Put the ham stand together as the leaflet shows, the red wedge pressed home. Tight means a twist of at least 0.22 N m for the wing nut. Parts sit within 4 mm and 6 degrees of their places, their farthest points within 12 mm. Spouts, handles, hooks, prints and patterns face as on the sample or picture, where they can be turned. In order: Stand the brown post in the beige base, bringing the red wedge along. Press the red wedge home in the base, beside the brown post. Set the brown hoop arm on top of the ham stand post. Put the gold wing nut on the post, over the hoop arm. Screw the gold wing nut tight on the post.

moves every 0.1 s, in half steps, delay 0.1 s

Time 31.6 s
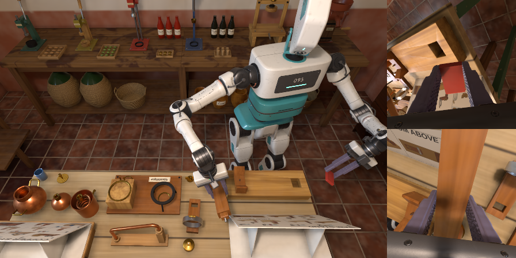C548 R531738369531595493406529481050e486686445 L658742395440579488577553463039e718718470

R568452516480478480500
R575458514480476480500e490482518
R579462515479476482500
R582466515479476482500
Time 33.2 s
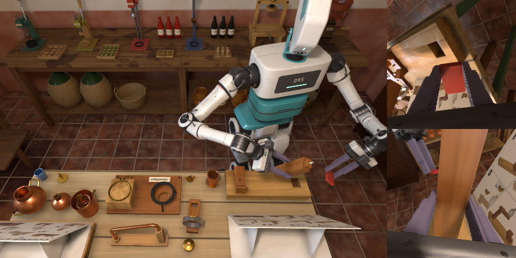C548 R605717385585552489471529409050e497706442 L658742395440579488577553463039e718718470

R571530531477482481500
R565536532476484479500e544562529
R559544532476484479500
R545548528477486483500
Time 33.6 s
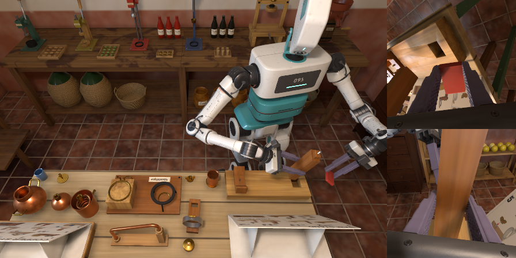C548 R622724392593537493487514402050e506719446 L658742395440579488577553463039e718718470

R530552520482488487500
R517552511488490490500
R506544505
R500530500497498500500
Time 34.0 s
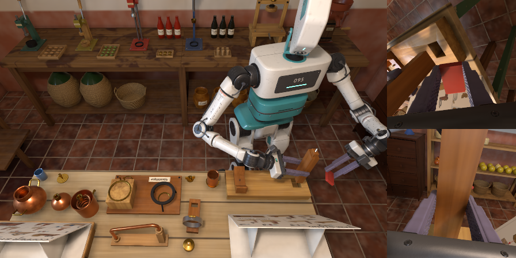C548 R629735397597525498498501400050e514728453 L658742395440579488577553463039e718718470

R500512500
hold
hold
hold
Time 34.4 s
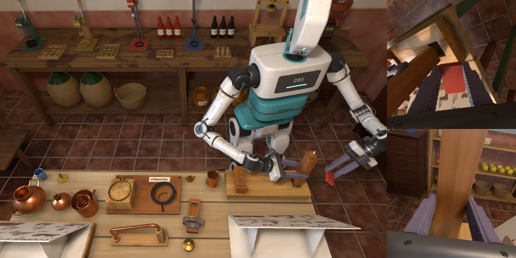C548 R630739397597526499499500400050e515729454 L658742395440579488577553463039e718718470

R499502502
R497506500
R496508502
R497508503
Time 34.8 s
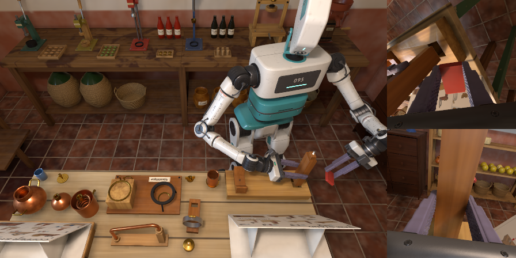C548 R629740397597526499499500400050e515729454 L658742395440579488577553463039e718718470

R499510502
R497510500
R499510502
R500510500
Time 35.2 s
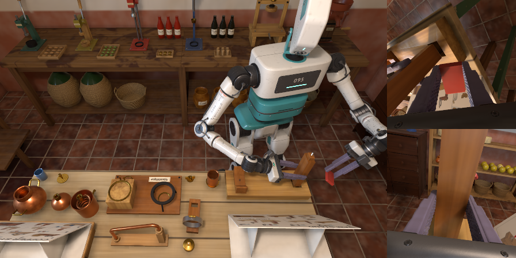C548 R629743397597526499499500400050e515730455 L658742395440579488577553463039e718718470

R500512500
R498510499
R497510500
R497512500
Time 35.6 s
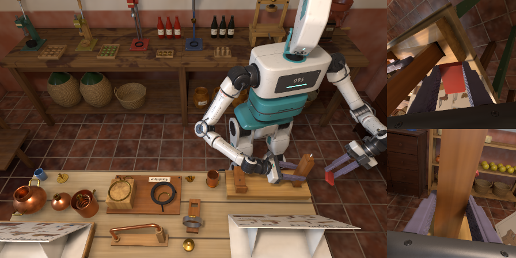C548 R629744397597525499499500400050e515730456 L658742395440579488577553463039e718718470

R497516500
R497518500
R497520500
R497520500
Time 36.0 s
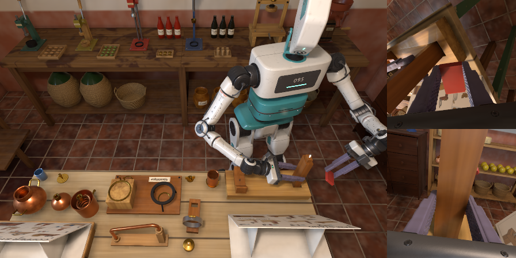C548 R628746397597524499499500400050e516731457 L658742395440579488577553463039e718718470

R497520500
R497520500
R497520500
R497520500
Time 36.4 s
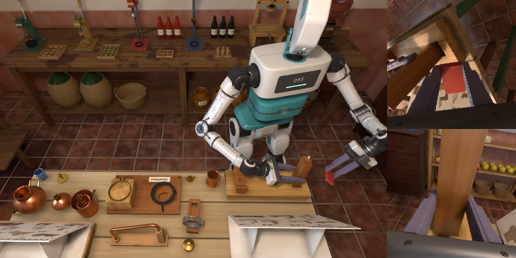C548 R628749397597524499499500400050e516732457 L658742395440579488577553463039e718718470

R497520500
R497522500
R498522499
R498522499
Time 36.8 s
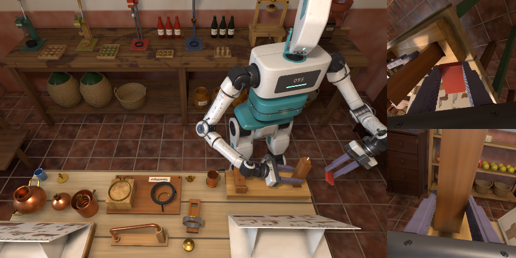C548 R628751397597524499499500400050e517732458 L658742395440579488577553463039e718718470

R497520500
R497520500
R498518499
R500510500
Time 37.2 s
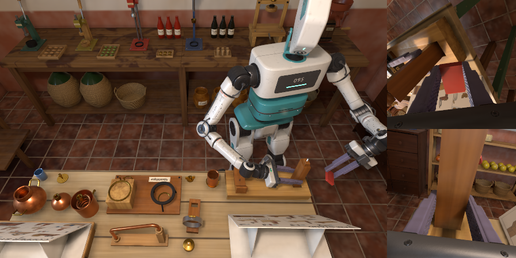C548 R628753397597524499499500400050e518733458 L658742395440579488577553463039e718718470

R500504500
hold
hold
R500500500500500500500
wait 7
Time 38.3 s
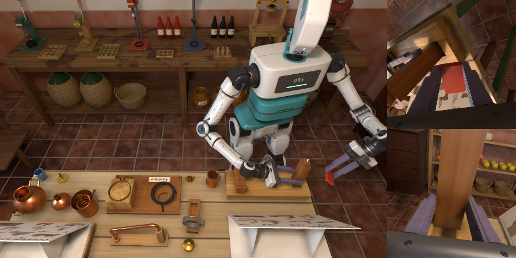C548 R628753397597525499499500400050e518733458 L658742395440579488577553463039e718718470

R500500500500500500521
hold
hold
hold
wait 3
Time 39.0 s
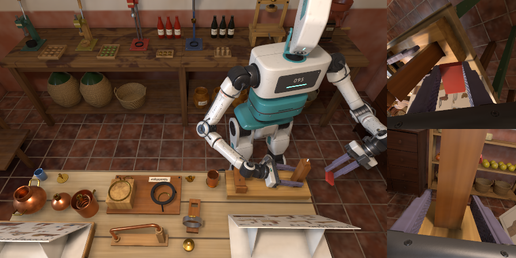C548 R628753397597525499499500400071e518733458 L658742395440579488577553463039e718718470

R487492500 L499500502504498501500
R469482500 L495500503510494503500
R448474500502504501500 L492498504516490506500
R433466498503508505500 L489498504520486507500
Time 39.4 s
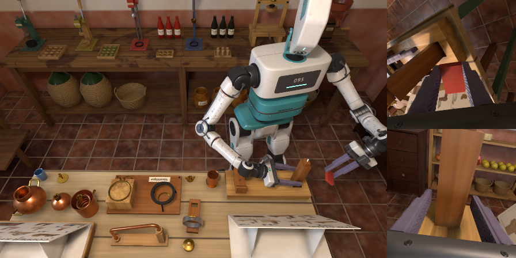C548 R625752397597525499499500400071e515731459 L658742396439579490577555467039e717718469

R427466490507514511500 L489498504523482509500
R430472483511520518500 L489496504525480511500
R440482475512524520500 L492496504525478514500
R449490470512526520500 L492496501524478515500
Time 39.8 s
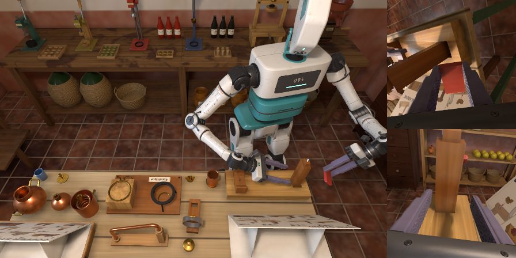C548 R610745395594534490488505401071e501721462 L655742396435576495575564487039e715719468

R459496468513526519500 L490498502524478515500
R463502466514528517500 L490496502524478512500
R466508466514530514500 L492494501524480512500
R472512465514530512500 L492494501525480514500
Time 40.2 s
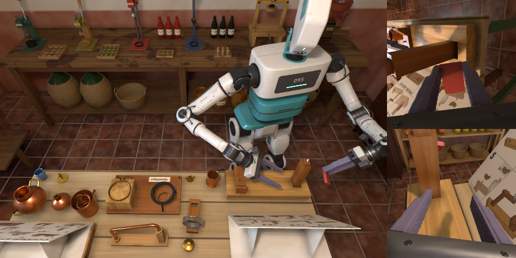C548 R600744388584549476466511407071e492710460 L653741397428569497568572513039e714720469

R476514469512528510500e501502498 L492494501527480515500
R481516476511526509500e506510502 L494494500525482514500
R486514483509520508500 L494492500527482512500e487508500
R489510488508514506500 L494492500529482512500
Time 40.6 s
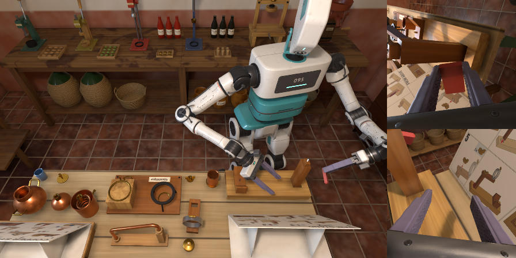C548 R594747382573558464446516417071e491709459 L652739397421561499556574537039e713722469

R494508492505510504500 L493494499529482512500
L494494500528484510500
L494492500528484510500
L493492499529484512500
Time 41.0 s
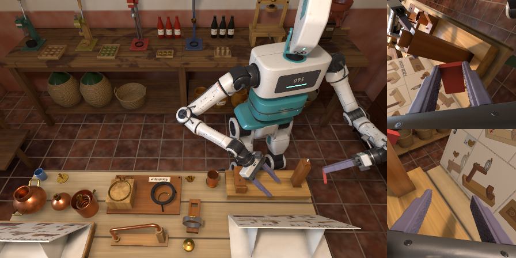C548 R593748380568562460439517422071e493710459 L650738397416554500543567560039e711723469

L493494499529484512500
L493494499529484512500
L493494499529484512500
L491498498531486510500
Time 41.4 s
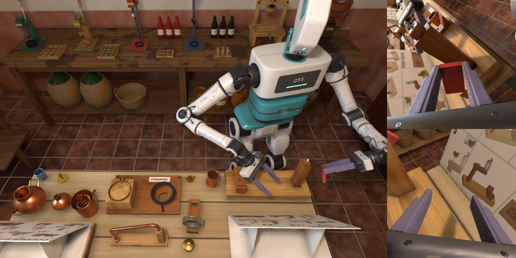C548 R593748380568562460439517422071e493710459 L649736397411546501529554579039e709724469

L488500498531486510500
L487500500531486510500
L484506500531488510500e483514504
L480510502531488510500
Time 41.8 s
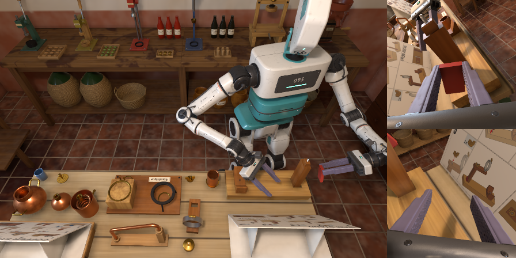C548 R593748380568562460439517422071e493710459 L646736397408538501516535592039e708725470

L475518502531490510500
L469526503529492512500
L463534503528492510500
L463540503525492508500
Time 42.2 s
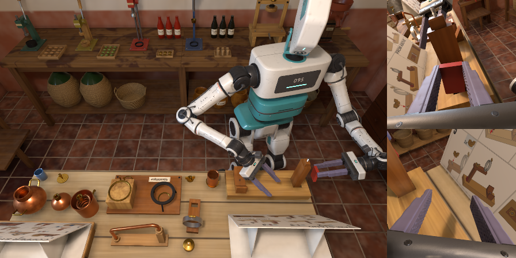C548 R593748380568562460439517422071e493710459 L641740397405530502506513599039e704728470

L467538501516494506500
L474532499
L484522500501498498500
hold
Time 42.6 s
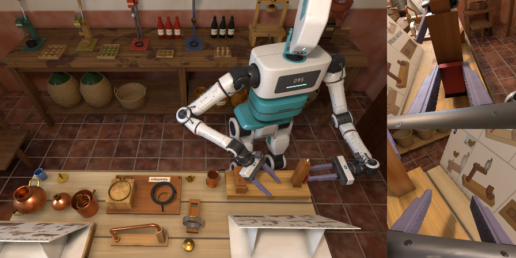C548 R593748380568562460439517422071e493710459 L634748397403525501502501600039e699731472

L500502500
hold
hold
L497502500
L496504499502502501500
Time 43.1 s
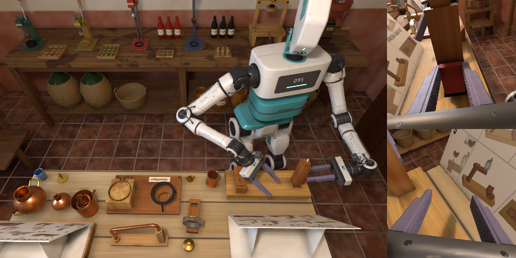C548 R593748380568562460439517422071e493710459 L633749397403526501501500600039e699732472

L493506499
L493508499
L496510499
L498510499
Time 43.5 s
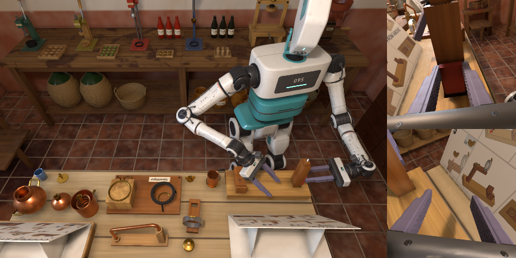C548 R593748380568562460439517422071e493710459 L632751397403525502502500600039e698731471

L500510500
L500512500
L500512500
L500510500
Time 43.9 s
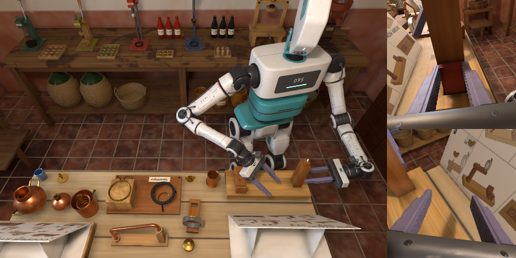C548 R593748380568562460439517422071e493710459 L631753397403525502502500600039e697732471

L500510500
L500512500
L500512500
L500512500
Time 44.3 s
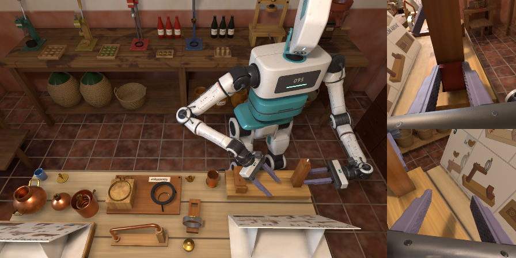C548 R593748380568562460439517422071e493710459 L631755397403525502502500600039e697732471

L500514500
L500512500500500500500
L499516502
L499514502
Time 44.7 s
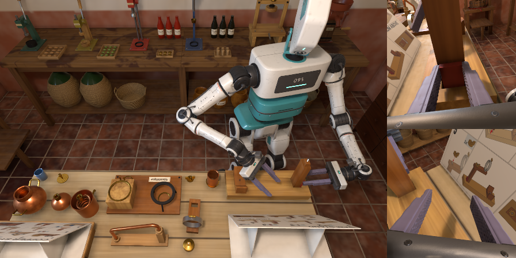C548 R593748380568562460439517422071e493710459 L631758397403525502502500600039e696732471

L500512500
L500512500
L498510499
L498510499
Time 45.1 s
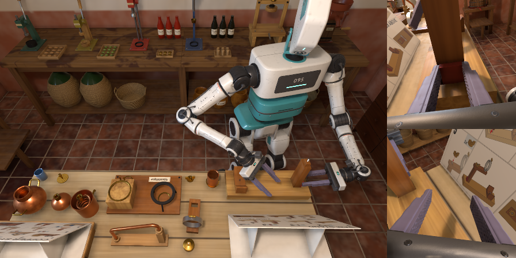C548 R593748380568562460439517422071e493710459 L631761397403525502502500600039e696732470

L500510500
L500512500
L500516500
L500520500
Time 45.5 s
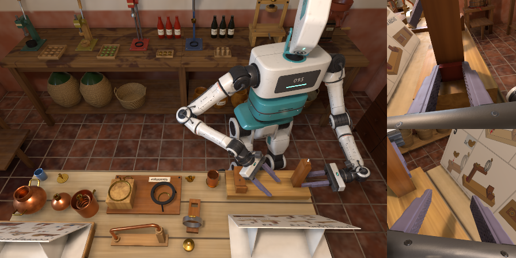C548 R593748380568562460439517422071e493710459 L631762397403524502502500600039e695732470

L500524500
L500528500
L500534500
L500538500
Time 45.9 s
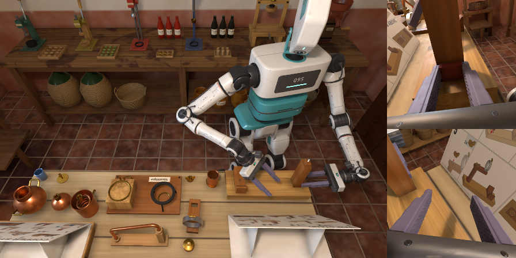C548 R593748380568562460439517422071e493710459 L631762397403522502502500600039e695731469

L500542500
L500546500
L500548500
L500502497501500498500
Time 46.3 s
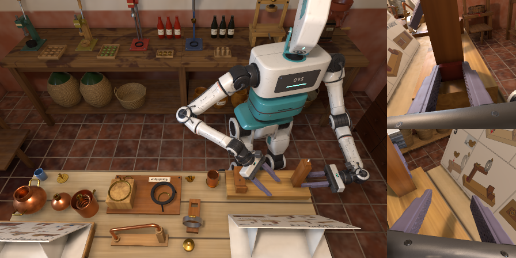C548 R593748380568562460439517422071e493710459 L631762397402520503503501600039e694731468

hold
hold
hold
hold
